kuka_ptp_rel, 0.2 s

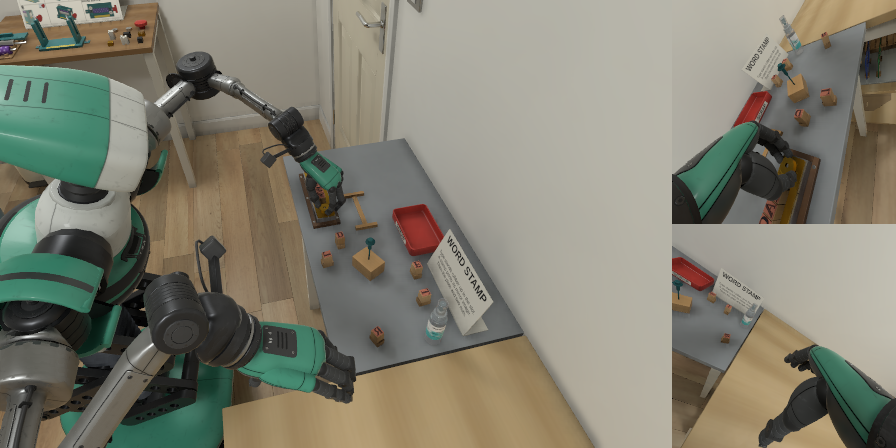R joints 104 84 -44 115 -92 95 -151, 490 -358 226, 0 0 -100, 100 0 0, 96, tips 15 -12 123, 21 106 124, 4 106 125, -13 107 122, -28 104 102. L joints 129 62 -104 117 86 -55 23, 557 152 45, -2 1 -100, -82 57 2, 18, tips 16 -31 124, 24 -63 125, 6 -64 125, -10 -41 58, -21 -41 53. Torso joints 91. Camera 520 -605 765, 6 69 -72, 99 -10 -1

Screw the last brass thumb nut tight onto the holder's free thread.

R: PTP_REL {A1 0.04, A2 0.08, A3 0.04, A4 0.06, A5 0.07, A6 0.01, A7 0.01}
L: PTP_REL {A1 -0.06, A2 -0.04, A3 0.21, A4 0.01, A5 0.05, A6 -0.34, A7 -0.30}
L: GRIP(15.7)
L: SET_thumb({thumb_x -0.2, thumb_y 12.6, thumb_z 3.2})
L: SET_index({index_x 1.1, index_y -6.3, index_z 1.3})
L: SET_middle({middle_x 0.0, middle_y -6.0, middle_z 1.4})
L: SET_ring({ring_x 0.2, ring_y 0.8, ring_z 2.1})
